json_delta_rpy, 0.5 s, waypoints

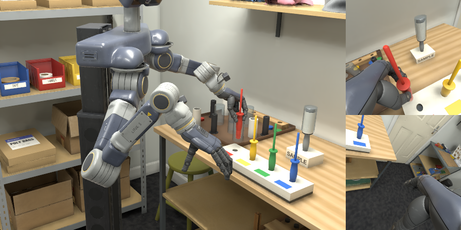R 363 -436 217, 0 0 -100, 100 0 0, 96, tips 15 -12 123, 21 106 124, 4 106 125, -13 107 122, -28 104 102. L 437 121 171, 25 -30 -92, -77 -63 0, 16, tips 16 -32 124, 24 -62 125, 7 -63 125, -10 -43 56, -22 -42 51. Base. Camera 454 -1413 731, -18 92 -34, 98 19 1

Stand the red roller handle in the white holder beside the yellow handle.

{"right": {"position": {"x": -0.1, "y": -0.3, "z": -0.2}, "rotation": {"roll": 0.1, "pitch": 0.0, "yaw": 0.0}}, "left": {"position": {"x": -9.7, "y": -30.5, "z": -29.1}, "rotation": {"roll": 0.1, "pitch": 0.1, "yaw": -1.5}, "grip": 0.01, "thumb": {"thumb_x": 1.9, "thumb_y": -23.7, "thumb_z": -9.0}, "index": {"index_x": -2.2, "index_y": 11.8, "index_z": -4.0}, "middle": {"middle_x": -1.1, "middle_y": 11.8, "middle_z": -4.8}, "ring": {"ring_x": -0.1, "ring_y": -0.2, "ring_z": -0.1}, "little": {"little_x": 0.7, "little_y": 0.8, "little_z": 0.7}}, "base": {"forward": -0.2, "left": 0.0, "turn_left": 0.0}}
